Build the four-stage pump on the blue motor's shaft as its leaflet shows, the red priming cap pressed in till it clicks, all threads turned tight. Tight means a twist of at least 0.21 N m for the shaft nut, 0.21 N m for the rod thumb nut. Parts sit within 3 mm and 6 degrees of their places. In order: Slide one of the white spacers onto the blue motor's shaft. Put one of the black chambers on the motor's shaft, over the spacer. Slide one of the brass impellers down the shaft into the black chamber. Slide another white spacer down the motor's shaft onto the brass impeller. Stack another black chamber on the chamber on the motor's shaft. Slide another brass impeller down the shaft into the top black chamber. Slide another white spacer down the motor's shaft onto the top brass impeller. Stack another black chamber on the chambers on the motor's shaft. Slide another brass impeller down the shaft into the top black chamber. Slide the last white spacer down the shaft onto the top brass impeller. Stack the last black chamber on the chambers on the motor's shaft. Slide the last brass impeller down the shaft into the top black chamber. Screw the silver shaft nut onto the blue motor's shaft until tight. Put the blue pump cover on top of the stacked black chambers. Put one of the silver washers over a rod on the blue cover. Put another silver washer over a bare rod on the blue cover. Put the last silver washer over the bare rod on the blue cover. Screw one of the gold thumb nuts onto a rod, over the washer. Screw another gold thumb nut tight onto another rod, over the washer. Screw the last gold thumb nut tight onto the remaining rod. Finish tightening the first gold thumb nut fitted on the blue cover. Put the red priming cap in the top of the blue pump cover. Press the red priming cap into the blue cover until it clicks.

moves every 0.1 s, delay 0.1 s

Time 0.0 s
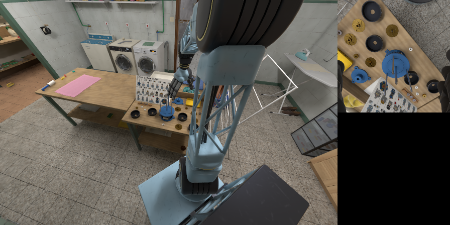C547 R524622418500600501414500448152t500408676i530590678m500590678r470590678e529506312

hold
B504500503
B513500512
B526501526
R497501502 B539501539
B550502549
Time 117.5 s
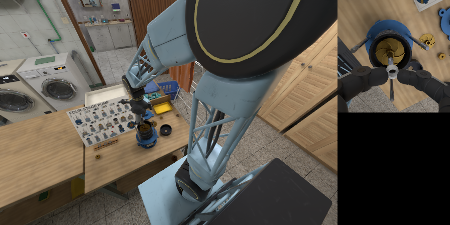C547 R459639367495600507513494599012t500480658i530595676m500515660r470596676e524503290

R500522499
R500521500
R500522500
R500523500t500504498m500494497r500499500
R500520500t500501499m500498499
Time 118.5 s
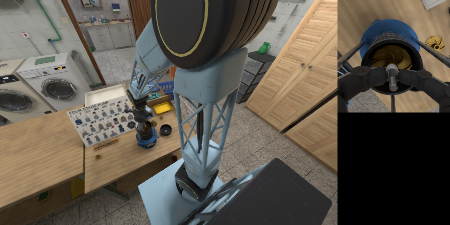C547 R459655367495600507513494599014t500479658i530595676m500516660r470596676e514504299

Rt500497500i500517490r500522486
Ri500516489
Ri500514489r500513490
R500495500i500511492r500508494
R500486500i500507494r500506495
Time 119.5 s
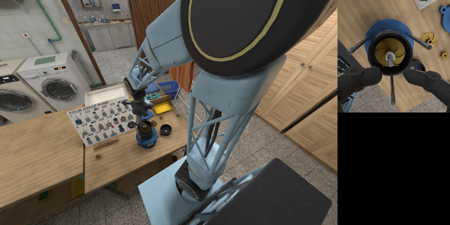C547 R460638367495600506518495598036t500469658i530621660m500529660r470624657e523503291

R537490524496513501500t500487512m500511512
R543507527496512501500t500487515i500501499m500511515
R544519528t500488512m500509511
R541527526t500489507m500510506
R539533524500501499500t500489503m500511502
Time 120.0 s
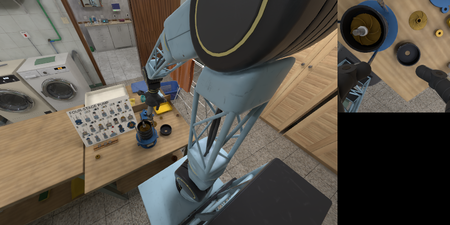C547 R478637380493600502534501594074t500450674i530624657m500547677r470625657e526503292

R539541520t500486501m500512501
R531544519t500487499m500512500
R522548514t500489499m500512500
R514551508t500491500m500511500
R506554503m500507500
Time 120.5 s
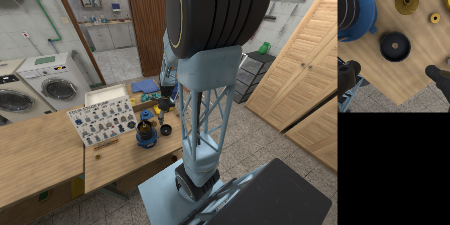C547 R494659389494600501534501594108t500433676i530625657m500564678r470625657e516506308

R501556501t500496500e473517544
R500554500e476519543
R500548500e483519541
R500538499e490516534
R500526499e495511524
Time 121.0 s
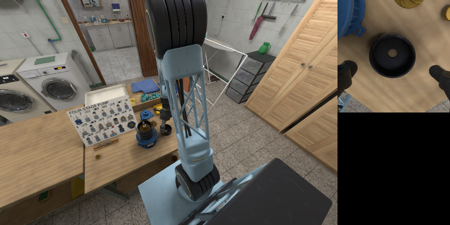C547 R495687390495600501534501594117t500429676i530625657m500569678r470625657e503516333

R499515499e498507514
Re500503506
hold
hold
hold
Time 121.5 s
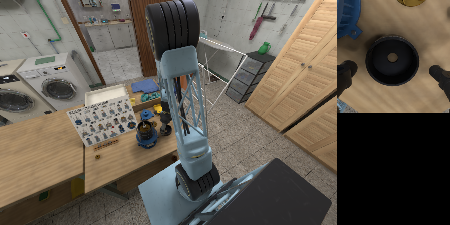C547 R495690390495600502534500594117t500429676i530625657m500569678r470625657e503518337

R500507500
R500513500t500504500m500499500
R500517500t500508500m500495500
R501516500t500511500m500492500
R501514499t500510500m500489500
R500513499m500489500
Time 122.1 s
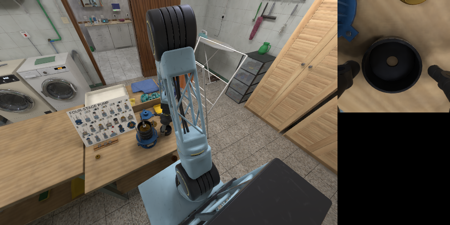C547 R495696390495600502534500594107t500435676i530625657m500565678r470625657e502521343

R500507500t500493500m500489500
R500503500t500495500m500498500
Rt500500501i500497502m500494500r500496503
Rt500508501i500493506m500489500r500493506
Rt500509501i500493506m500487500r500493506
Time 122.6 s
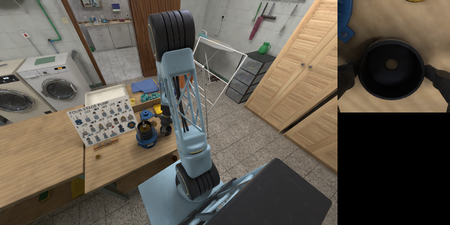C547 R495700390495600502534500594099t500434676i530624658m500556678r470624658e502523346

Rt500513500i500492506m500483499r500492506
Rt500513499i500492506r500492506
R500494500i500492506r500492506
R500484500i500492505r500492505
R500468500i500492505r500492505
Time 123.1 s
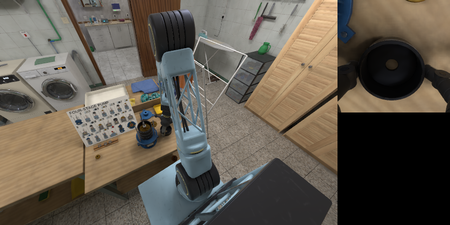C547 R495698389495600502534500594094t500437676i530611668m500554678r470611668e503521343

R500453500i500492505r500492505
R500443500i500492505r500492505
R500439500
R500438500500501500500
R499438501500503500500
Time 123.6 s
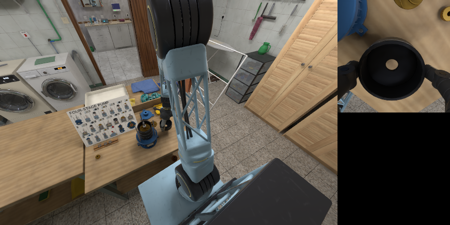C547 R495676389494600502534500594094t500437676i530601674m500554678r470601674e507511324

R497438499499508500500
R493439496499515499500
R486442491499519499500
R478445486499521499500
R470451482499521500500
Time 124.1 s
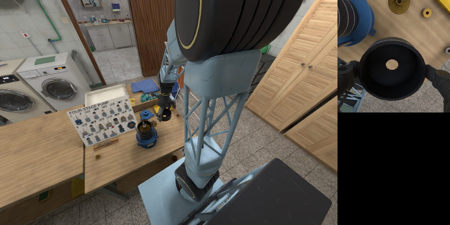C547 R492646388494600504551500586094t500438675i530599675m500555678r470599675e521504299

R463457478500521500500m500482498
R458466473500521500500
R453475470499520499500
R453486470499519500500
R455498472499518500500
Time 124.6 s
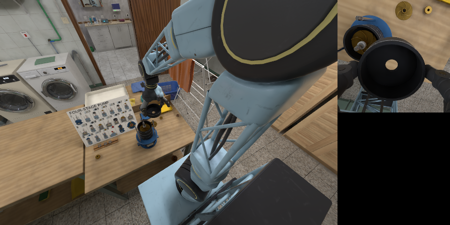C547 R474626376496600505578499562094t500437675i530599675m500554678r470599675e531502286

R466507477500515501500
R478513486500510501500
R491511494499506501500
R498506498
hold
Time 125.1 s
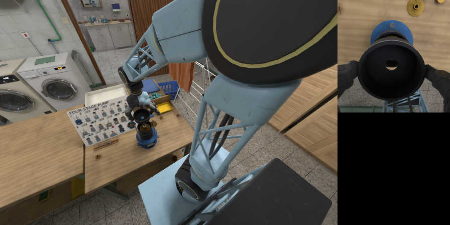C547 R460629366498600506590500543094t500437675i530599675m500554678r470599675e528503287

hold
hold
R500508502
R500516502
R500522502
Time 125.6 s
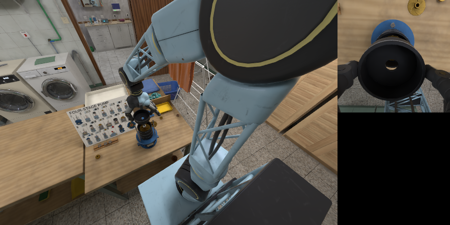C547 R459630366497600505591500543094t500437675i530599675m500554678r470599675e527503288

R500523500
R500523499
R500522500
R500521500
R501522500t500509501m500487499
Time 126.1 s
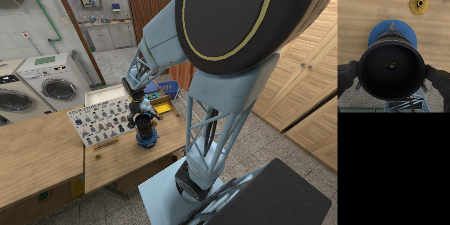C547 R459642366497600505590500543094t500437675i530599675m500554678r470599675e521503292

R500520500501500500500t500503500m500496500
R500515500t500499500m500501500
R500508499
Rt500499500
Rt500499500m500501500
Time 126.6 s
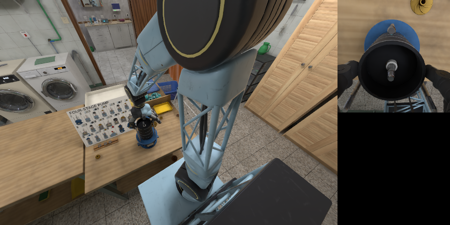C547 R459651366497600506590500543097t500435676i530599675m500556678r470599675e516504297

Rt500497501m500503500
Rt500497501
R500495500i500502499r500502499
R501485500t500495500i500513492m500505500r500513492
R501475501500501500500t500494500i500515491m500508500r500519488
R501469503500502500500i500514491m500508500r500518487
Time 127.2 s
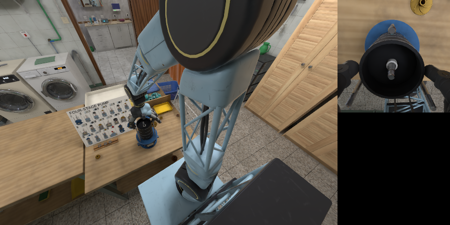C547 R459648366497600506590500543105t500432676i530602673m500559678r470602673e518504295

R501467513500506500500t500495500i500516487m500494500r500515488
R503467528500511500500t500501500m500489500
R505474543499515500500t500506499m500489500
R507486553499517500500t500510499m500491500
R507505554500517499500t500511500m500491500
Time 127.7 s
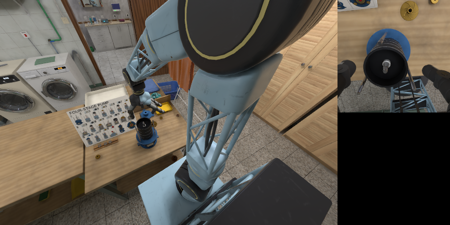C547 R461632379498600506596501527102t500429676i530620661m500555678r470621660e519504296

R507523549501517499500t500511500m500489495
R505538540501514500500t500510500m500488489
R505548532501508500500t500510500m500488485
R504553525501503500500t500509500m500490487
R503557518t500509500m500490492
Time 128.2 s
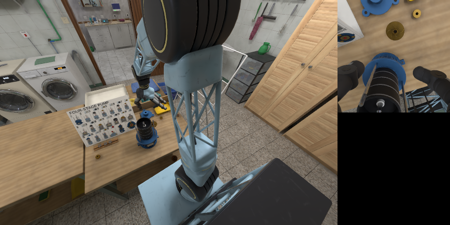C547 R464647400500600505600500505070t500443676i530620661m500537666r470621660e503509315

R502558513t500510495m500490496
R502559509t500511490
R501559507t500511486
R501559504t500510486m500498500
R501556502t500510490
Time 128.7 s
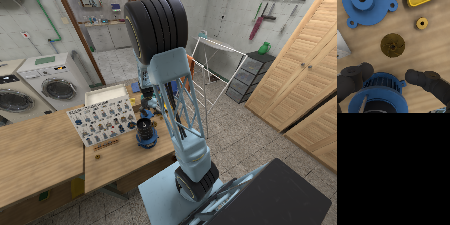C547 R465673406500600505600500505045t500458668i530620661m500526660r470621660e493518330

R500551501t500509495
R500541500t500507498
R500529500t500502502
R500517499t500499501i500504497m500496499r500502498
Rt500503500i500505496m500499500r500504496
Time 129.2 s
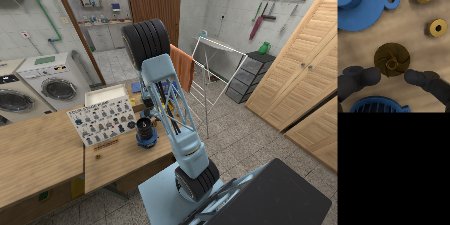C547 R465696407500600506600500505032t500470658i530620661m500525660r470621660e484529345

hold
Rm500502500
Rt500502500r500503497
R500501500m500501500
R500506500
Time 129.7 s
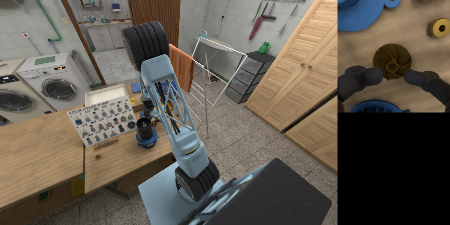C547 R465698407500600506600500505029t500472658i530623658m500525660r470621661e484529346

R500511499t500501500m500499500r500504496
R500513500t500505500m500495500
R500511500
R500507500m500495500
Rt500503500m500495500
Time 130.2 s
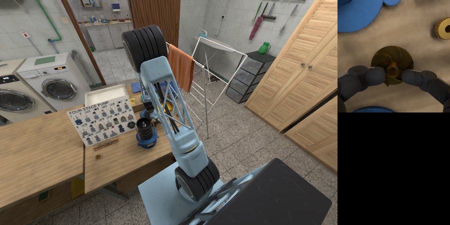C547 R465703407500600506600500505022t500476658i530623658m500521660r470620662e482532349

Rt500503500m500495500
Rt500503499m500495500
R500499500t500499499m500495500
Rt500500499i500501499m500498499
R500499500t500502498i500499501m500496497r500503497
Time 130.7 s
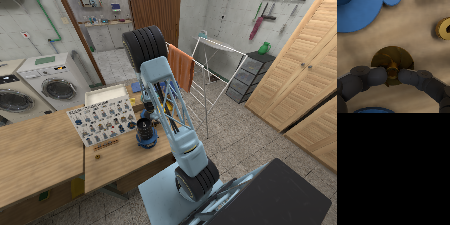C547 R465703407500600506600500505014t500478658i530623658m500516660r470619662e482532349

Rt500503499i500497502r500501499
R500499500t500504499i500496503m500496499r500500499
Ri500496503m500495499r500499500
Rt500505498i500492506m500494498r500499500
R501499500t500506498i500492506m500493497r500501500
Rt500507497i500492506m500492496r500501499
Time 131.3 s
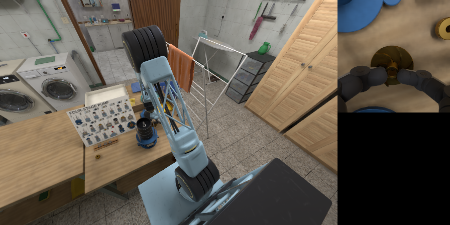C547 R465702407500600506600500505013t500478658i530618663m500515660r470613667e482532349

Ri500492505m500491496r500501499
Rt500507496i500493504m500489495r500497502
R500497500t500508496i500494504m500488494r500494504
R500492500i500493504r500493505
R500483500t500509495i500493504m500487493r500494504
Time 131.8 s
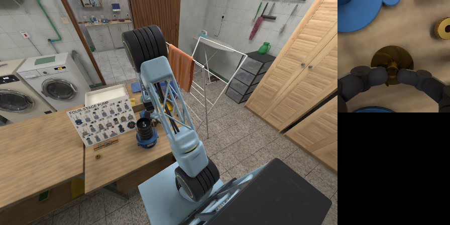C547 R465702407500600506600500505013t500479659i530605671m500515661r470610669e483531348

R500474500i500495502r500495503
R500463500i500496502r500498501
R500455500i500496502r500498501
R499449500i500496502r500498501
R500446500
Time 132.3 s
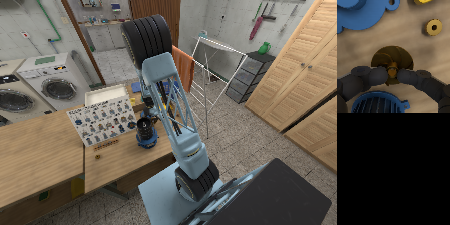C547 R465685407500600507600500505013t500479659i530597675m500515661r470604672e488522336

R500444500499499500500r500497501
R500443500499496500500
R499443497499493500500i500499500r500497501
R499444492500489500500r500495502
R498446484500486500500
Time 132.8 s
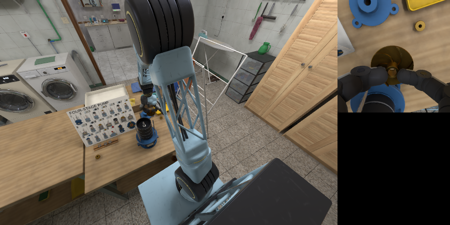C547 R465660406499600506600500510013t500479659i530595676m500515661r470600674e498513322

R497450476499485499500r500495502
R495457467499485499500
R493464459499485500500
R493472453499487500500
R492479449499491500500
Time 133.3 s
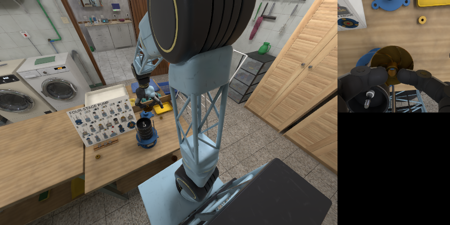C547 R463635391497600506593500536013t500479659i530594676m500515661r470594676e516504300

R492488450499494500500
R493494453
R495500463
R496504475
R497505486
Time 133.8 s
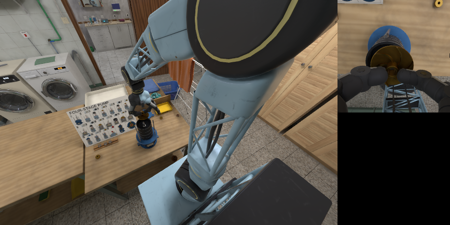C547 R460631369497600506590500543013t500479659i530594676m500515661r470594676e526503289

hold
R499500498500500500500
hold
hold
R501506500
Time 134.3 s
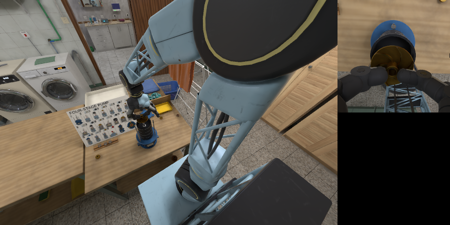C547 R459632366497600506590500543013t500479659i530594676m500515661r470594676e526503288

R501513500
R501520500
R501521500
R501521500
R500518500
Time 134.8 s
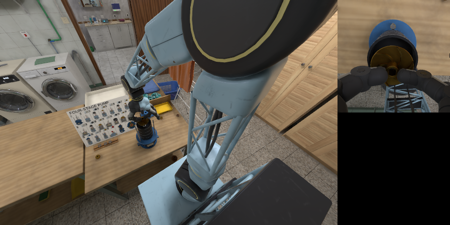C547 R459639366497600505590500543013t500479659i530594676m500515661r470594676e523503291

R500518500
R500518500t500507496m500491495
R500515500t500502499m500497499
R500511500t500499500m500501500
R501506500
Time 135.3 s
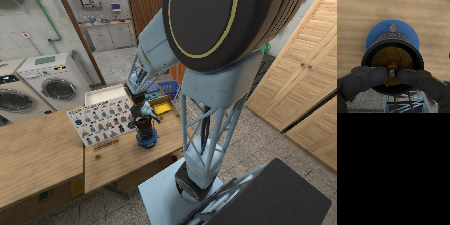C547 R459648366497600505590500543013t500479659i530594676m500515661r470594676e518504295

Rt500498500
Rm500502500
Rt500496500m500504500
R500501499t500492500i500510495m500510500r500510495
Ri500517491m500510500r500517491
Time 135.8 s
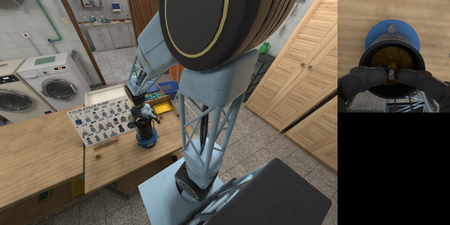C547 R459650366497600506590500543015t500478658i530594676m500516660r470594676e517504296

Ri500517491m500509500r500517491
Rt500496500i500516489r500516489
R500496500i500514489r500514489
R500487500t500501500i500512490m500502500r500512490
R500475501t500504500i500508494m500499500r500508494
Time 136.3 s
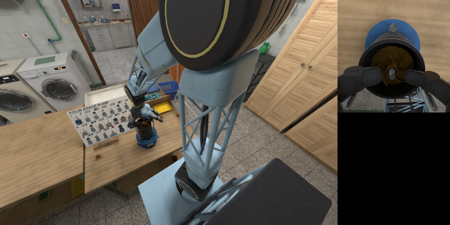C547 R459649366497600506590500543032t500471658i530616663m500526660r470616663e517504296

R500464500t500507499i500500501m500493498r500500501
R500462500t500502500i500501499m500499500r500501499
R500467500t500499500
R500479500t500501499i500500499m500497499r500500499
R500491501t500499501i500504497m500499501r500504497
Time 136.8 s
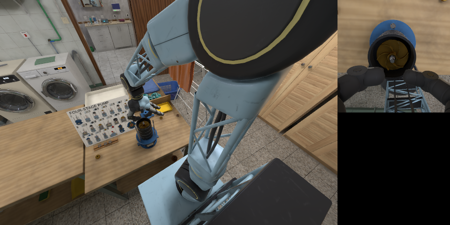C547 R459633366497600506590500543028t500474657i530620661m500525659r470620661e526503288

R500498500t500501500m500498500r500505496
Rt500504499i500502498m500495498r500502498
R500500500t500501500i500505496m500500501r500504496
Rt500500501r500502498
Rt500492508i500505496m500509508
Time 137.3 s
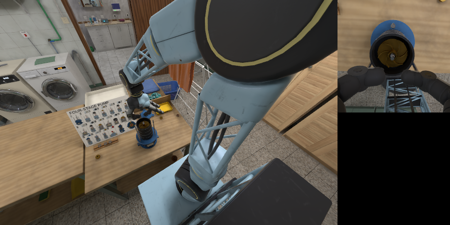C547 R459632366497600506590500543021t500476657i530620661m500520658r470622659e527503288

Rt500472519m500530518
Rt500448520m500553519
Rt500445512m500558510
Rt500456502m500540501
hold
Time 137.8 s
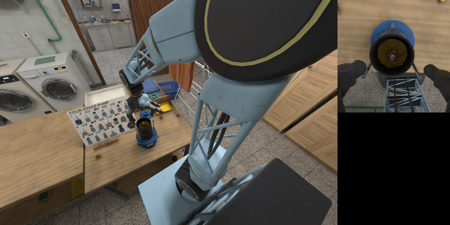C547 R459632366497600506590500543114t500433680i530625657m500570681r470625657e526503288

Rt500487497m500507499
Rt500495498
R501499501t500500499m500499500
R505497505500498500500t500504500m500494500
R511496512500495500500t500508500m500491500
